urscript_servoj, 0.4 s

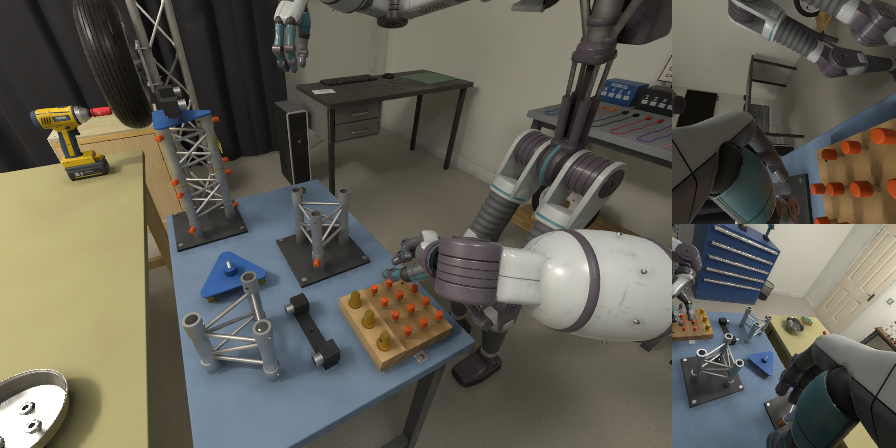R joints 36 74 -14 117 90 -70 -14, 562 -381 1136, 0 0 -100, 71 71 0, 44, tips 21 26 153, 34 90 154, 9 90 154. L joints 22 39 -27 102 94 -75 -134, 506 119 807, 41 -57 -72, 78 62 -5, 12, tips 21 -35 153, 23 -81 155, 9 -55 93. Torso joints 546. Base. Camera 797 528 1283, -29 -75 -60, -93 36 -1
servoj([0.6229, 1.2881, -0.2457, 2.0461, 1.5660, -1.2182, -0.2453]) # right
rq_move(160) # right
set_thumb([0.021, 0.026, 0.153]) # right
set_index([0.034, 0.090, 0.154]) # right
set_middle([0.009, 0.090, 0.154]) # right
servoj([0.3792, 0.6785, -0.4754, 1.7885, 1.6428, -1.3149, -2.3313]) # left
rq_move(230) # left
set_thumb([0.021, -0.035, 0.153]) # left
set_index([0.023, -0.081, 0.155]) # left
set_middle([0.009, -0.055, 0.093]) # left
set_torso([0.546])
set_base([0.000, 0.000, 0.0000])

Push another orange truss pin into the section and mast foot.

servoj([0.6220, 1.2885, -0.2452, 2.0460, 1.5667, -1.2175, -0.2457]) # right
rq_move(159) # right
set_thumb([0.021, 0.025, 0.153]) # right
set_index([0.034, 0.091, 0.154]) # right
servoj([0.3774, 0.6557, -0.5075, 1.7222, 1.6034, -1.3113, -2.4475]) # left
set_index([0.023, -0.080, 0.155]) # left
